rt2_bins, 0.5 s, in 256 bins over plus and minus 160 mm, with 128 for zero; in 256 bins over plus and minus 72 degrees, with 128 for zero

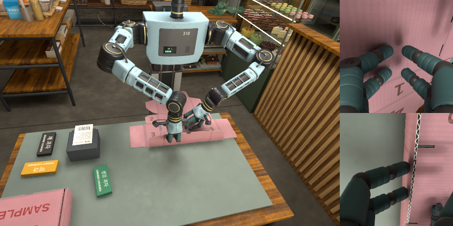R 505 -98 68, 1 0 -100, -100 2 -1, 67, tips 19 9 120, 19 92 115, -19 92 115, -19 9 117. L 397 16 35, -3 -54 -84, 3 -84 53, 10, tips 19 15 131, 19 -12 131, -19 -14 131, -19 15 131. Base. Camera 1073 -290 776, -71 21 -67, 22 97 7

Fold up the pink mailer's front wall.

0 99 128 117 128 128 128 82 128 119 136 128 128 128 128 128 128 128 116 138 126 128 129 128 128 127 164 128 128 128 128 126 128 128 127 128 128 128 128 128 128 128
